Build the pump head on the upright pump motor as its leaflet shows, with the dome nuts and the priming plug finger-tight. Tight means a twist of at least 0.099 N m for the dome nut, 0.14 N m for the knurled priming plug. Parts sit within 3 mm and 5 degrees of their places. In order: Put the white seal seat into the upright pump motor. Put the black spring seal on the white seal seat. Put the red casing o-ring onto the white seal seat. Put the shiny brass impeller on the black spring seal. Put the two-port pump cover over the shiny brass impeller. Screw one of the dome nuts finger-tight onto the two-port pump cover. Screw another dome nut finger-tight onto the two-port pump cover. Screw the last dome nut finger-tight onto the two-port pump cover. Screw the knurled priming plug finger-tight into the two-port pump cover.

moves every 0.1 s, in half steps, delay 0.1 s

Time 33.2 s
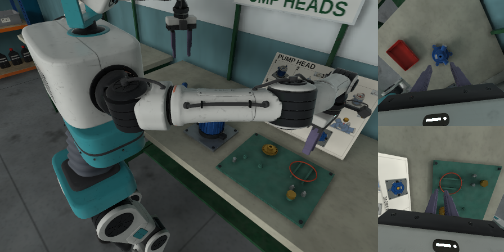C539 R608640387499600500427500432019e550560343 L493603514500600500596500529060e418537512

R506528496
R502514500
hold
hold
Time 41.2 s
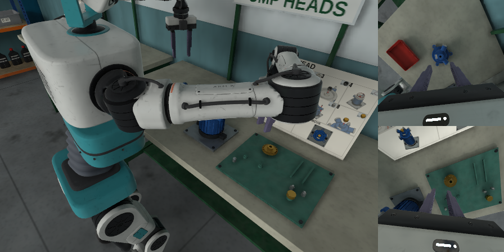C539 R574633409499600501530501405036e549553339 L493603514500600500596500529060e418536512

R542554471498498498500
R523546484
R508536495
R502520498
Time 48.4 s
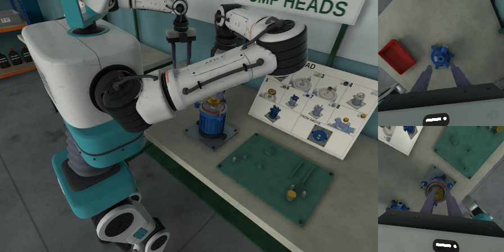C539 R534605426500600500471500404033e545536348 L493622514499600500596501529060e419545514

R570496417e500514416 L498572500e506524504
R570498417498498500500e498518420 L500556500
R570498417498496500500e493518425 L500540500
R570498419498496500500 L500526500
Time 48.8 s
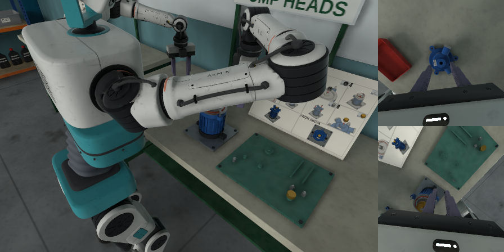C539 R549604408499600501473500404027e545540330 L493636514499600500596500529060e420550515

R570498419
R570498419498496498500
R570498417
R570498419500496500500
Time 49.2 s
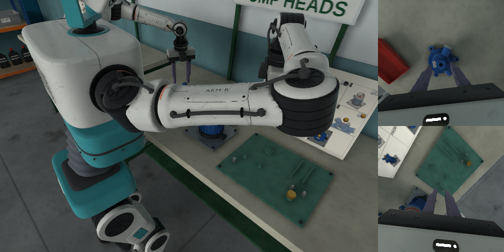C539 R565604390500600500476500403027e542545317 L493638514500600500596500529060e420551515

R570498419e485512461
R570498419498498500500e484508467
R570496419498496498500e488506475
R566498422
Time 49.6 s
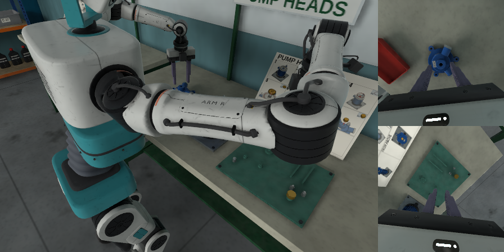C539 R580603372499600501479500402027e539548309 L493638514500600500596500529060e420551515

R559498430
R548500443
R535500460
R522500477
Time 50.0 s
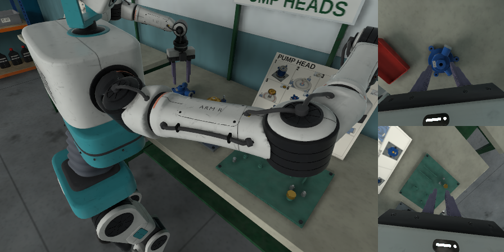C539 R592603358499600501480501402027e538549307 L493638514500600500596500529060e420551515

R509500491
hold
hold
L500522500
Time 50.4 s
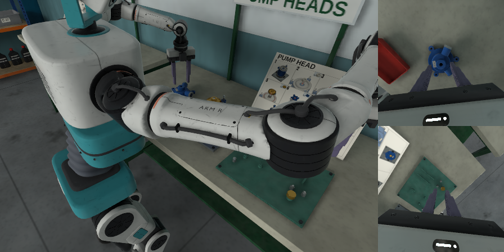C539 R594603356500600500479500402027e538549307 L493638514500600500596500529060e420551515

L500542500500502500500
L500544500
L500532500
L498516500
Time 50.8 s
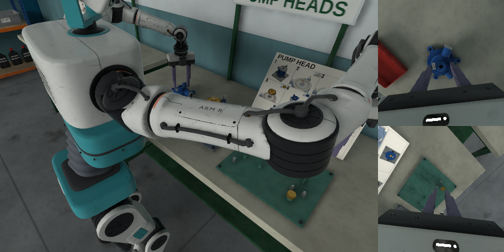C539 R594603356500600500479500402027e538549307 L493646514500600500596500528060e422555515

L500504500
L500500500
L500500500500500498460
L500500500500500500460
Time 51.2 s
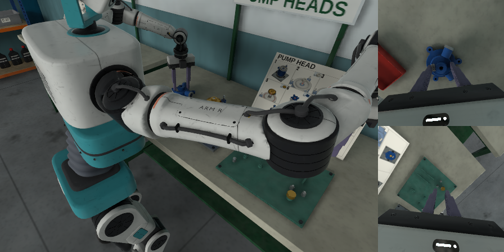C539 R594603356500600500479500402027e538549307 L493647514500600500596500528060e421555515

L500500500500500500460
hold
L500500500500500500460
L500500500500500500490
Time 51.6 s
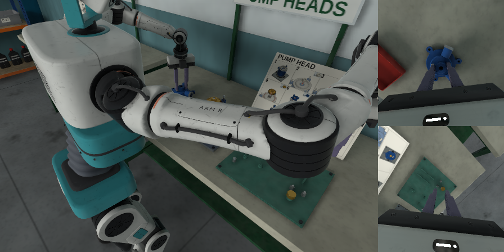C539 R594603356500600500479500402027e538549307 L493647514500600500596500528038e422555515

L500500500500500500490
L500500500500500500490
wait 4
L500478500
L500456496
L511432483500496498500
L517416463500494498500
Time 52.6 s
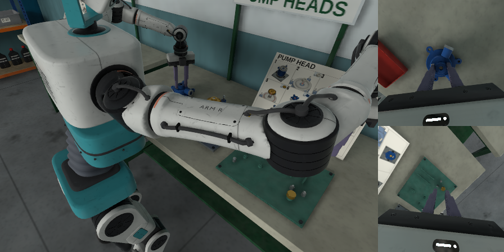C539 R594603356500600500479500402027e538549307 L493640512500600500596501529038e421552515

L526416446500492498500e517456487
L529426436500488500500e527458482
L531434430500486500500e531464480
L531436428500484498500e534466478
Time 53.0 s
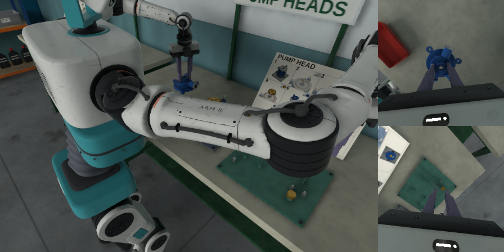C539 R594603356500600500479500402027e538549307 L499625499499600500593501537038e426544512

L531438426500484498500e534464474
L529438426500484500500e536466470
L531438426500484498500e538466467
L531440426500484498500e539466465
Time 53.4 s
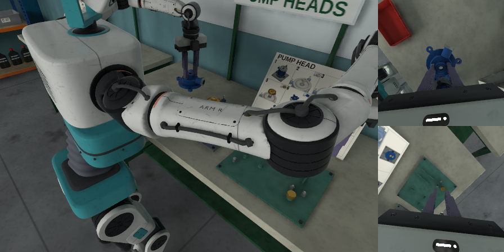C539 R594603356500600500479500402027e538549307 L505613483500600500587500549038e434536505

L533442426500486498500e541468461
L533446424500486500500e543470455
L536458418500484500500e546476451
L536466414500484498500e546480447
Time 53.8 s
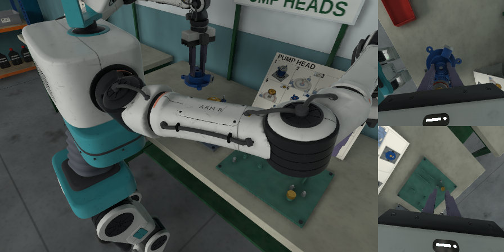C539 R594603356500600500479500402027e538549307 L513603466499600500581501559038e444531495

L536472412500484498500e546482443
L536474414500484498500e546486441
L536478416500486498500e542490439
L534482422500490498500e538494441
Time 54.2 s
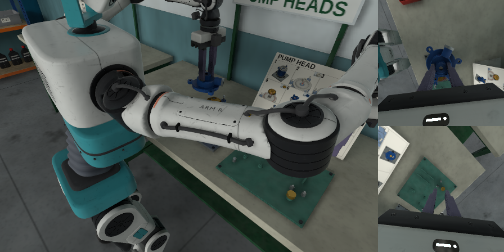C539 R594603356500600500479500402027e538549307 L521598447500600500573500568038e455528482

L527488432500494500500e532498446
L522496447e525502458
L512510469500498498500e516506477
L505516486e507504492
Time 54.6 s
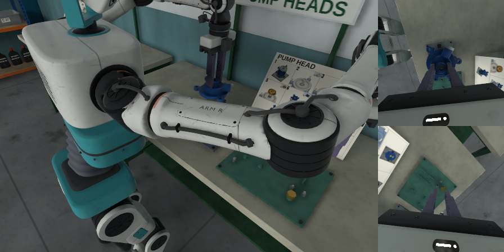C539 R594603356500600500479500402027e538549307 L526599435500600500571500570038e461529473

L500510498
hold
hold
hold
L500496500
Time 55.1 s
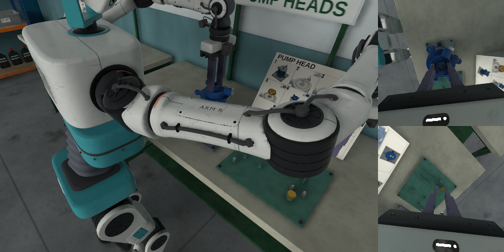C539 R594603356500600500479500402027e538549307 L526601435500600500571500570038e461529473

L500500500
L500502500
L500502500
L500504500
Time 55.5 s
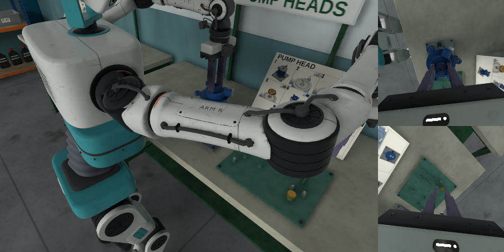C539 R594603356500600500479500402027e538549307 L526602435500600500571500570038e461530473

L498504500
L498504500
L500504500
L500504500
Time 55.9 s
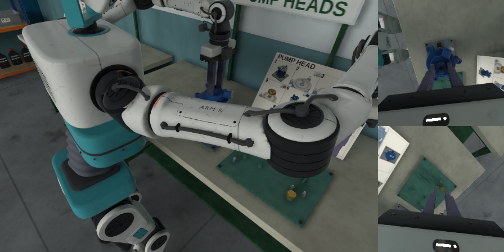C539 R594603356500600500479500402027e538549307 L526605435500600500571500570038e462531474

L500504498
L498504500
L498506500
L500506500
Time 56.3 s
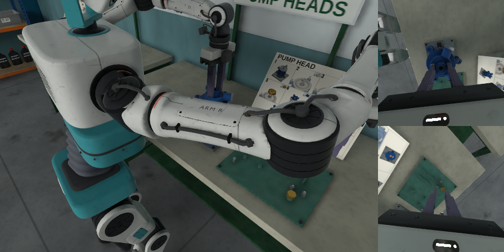C539 R594603356500600500479500402027e538549307 L526608435500600500571500571038e462532474

L500504500
L500504500
L498504500
L498504498
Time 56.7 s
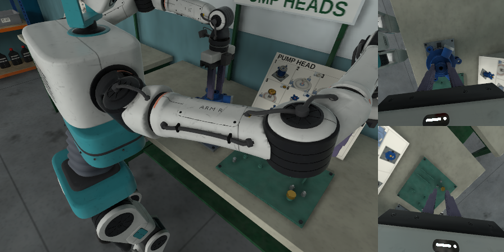C539 R594603356500600500479500402027e538549307 L526610435500600500571500570038e462533474

L500504500
L500504500
L500504500
L498506498
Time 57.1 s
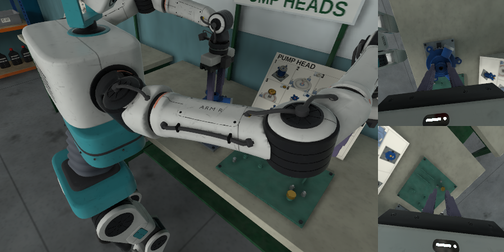C539 R594603356500600500479500402027e538549307 L526613435500600500571500570038e463534474

L498506498
L500502500
hold
R500500500
hold
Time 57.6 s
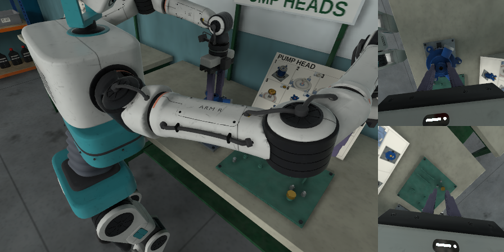C539 R593603356500600500479500402027e538549307 L526613435500600500571500570038e463535474

hold
L500494500
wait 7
L498500500500500500514
hold
hold
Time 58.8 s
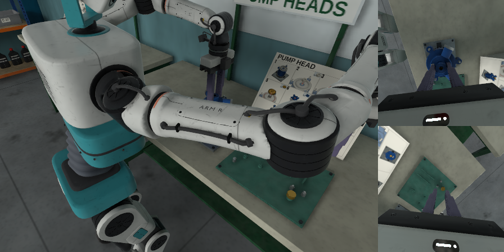C539 R594603356500600500479500402027e538549307 L526613435500600500571500570038e463535475

hold
L500500500
hold
R500506500 L500496500
R500526500 L500478500
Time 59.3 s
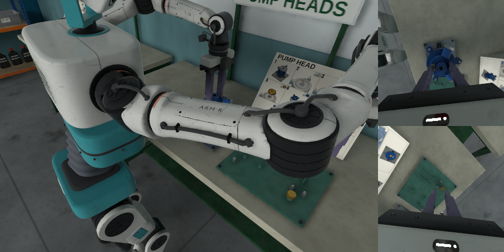C539 R594603356500600500479500402027e538549307 L526613435500600500571500570052e463535474

R500552500 L498458506
R500580500 L486452523
R500596500 L473458546
R500602500 L459472571
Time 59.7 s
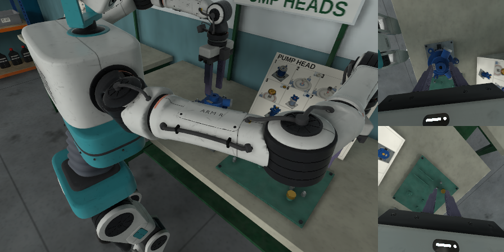C539 R594619356500600500479500402027e538554306 L523604440500600500571500570052e458530479

R500602502 L452486587
R500592502 L447496595
R500578500 L447500595
R500558500 L447502595e434498557
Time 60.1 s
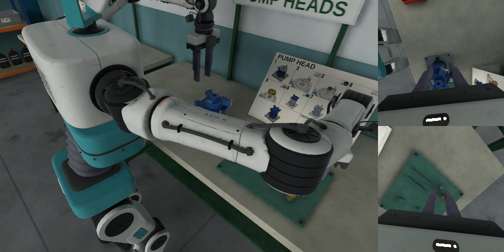C539 R593640356499600500479500402027e539559307 L512602460501600500571500570052e445529494

R500538500 L447502595e432500551
R500518500e502496502 L447500595e431504547
L445500594
L447500595
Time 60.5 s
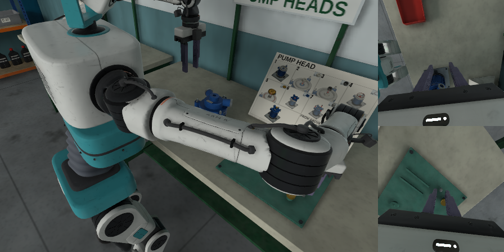C539 R593645356500600500479500402027e539559307 L501602481501600500571500570052e429530505

L447502593
L452502583
L461500571
L470500554
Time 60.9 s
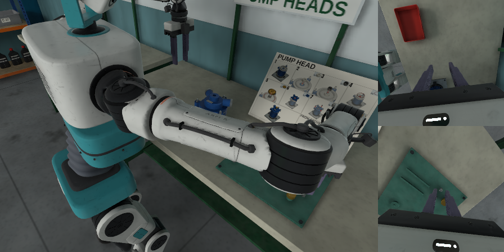C539 R593645356500600500479500402027e539559307 L490602499501600500571500570052e416534512

L479502537
L491500519
L498500506
hold
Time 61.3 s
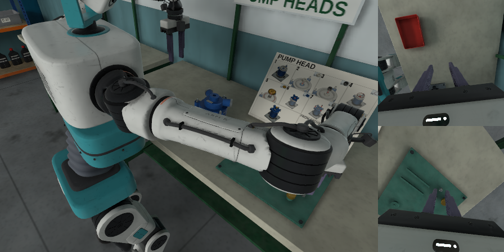C539 R593645356500600500479500402027e539559307 L488603504500600500571500570052e413535513

hold
R500522500
R500542502
R502542500500498500500
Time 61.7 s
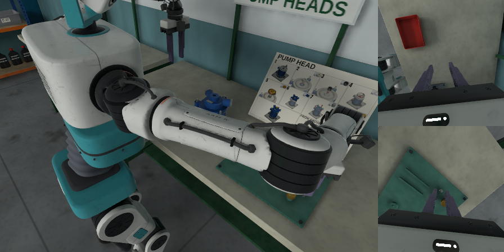C539 R593649356500600500479500402027e540560308 L488603504500600500571500570052e413535513

R502532500
R500518500
hold
hold
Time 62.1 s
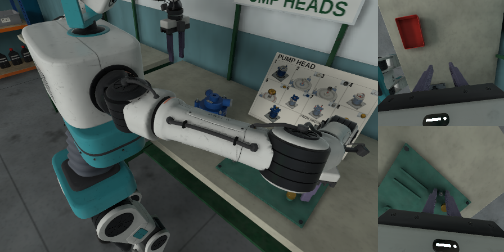C539 R594654356500600500480500402027e540561309 L488603504500600500571500570052e413535513

R500498500500500500474
hold
hold
hold
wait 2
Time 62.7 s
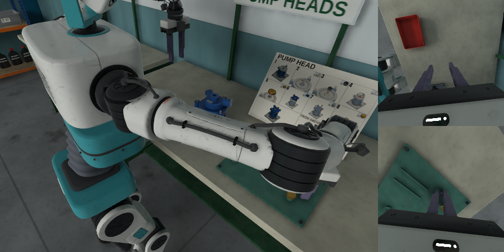C539 R594653356500600500480500402012e540561309 L488603504500600500571500570052e413535513

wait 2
R498476502
R493452508500498500500
R476446524500492500500
R457452541498484500500
